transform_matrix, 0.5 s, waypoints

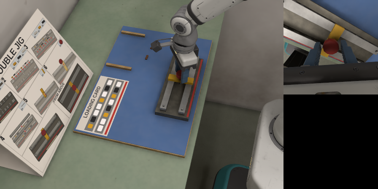R 448 -77 80, 1 0 -100, 60 -80 0, 42. Camera 269 738 991, 23 -59 -77, -94 -33 -3
matrix: 0.803 0.595 0.007 0.448 0.595 -0.803 -0.001 -0.077 0.005 0.005 -1.000 0.080; gripper: 0.042

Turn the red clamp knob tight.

matrix: -0.166 0.986 0.006 0.448 0.986 0.166 -0.004 -0.077 -0.005 0.006 -1.000 0.080
